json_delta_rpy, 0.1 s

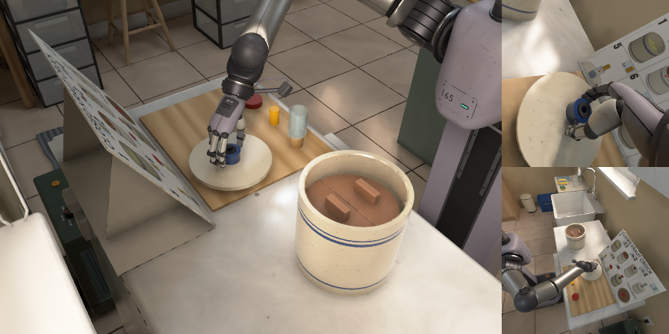R 548 -179 42, 0 0 -100, 90 44 0, 56, tips 13 5 104, 20 73 105, 5 74 105, -9 34 55. Base. Camera 875 481 684, -36 -64 -68, -86 51 -2

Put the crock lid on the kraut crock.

{"arm": {"position": {"x": -0.2, "y": -0.2, "z": -1.0}, "grip": 0.57, "thumb": {"thumb_x": 0.0, "thumb_y": 1.0, "thumb_z": 0.0}, "index": {"index_x": 0.0, "index_y": -1.0, "index_z": 0.0}, "middle": {"middle_x": 0.0, "middle_y": -1.0, "middle_z": 0.0}}}
